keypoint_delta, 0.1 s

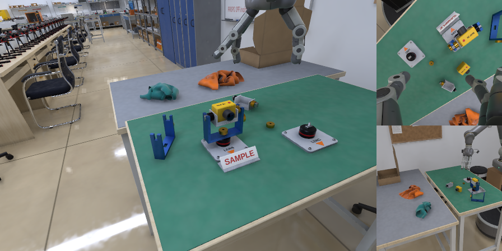R 190 140 557, 1 100 -1, -94 1 35, 124, tips 0 -77 178, 30 120 161, 0 70 180, -30 120 161. Camera 384, -4 52 85, 100 8 0

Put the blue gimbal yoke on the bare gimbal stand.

R444520488476502470522499536t500503499i500503497m500494499r500503497
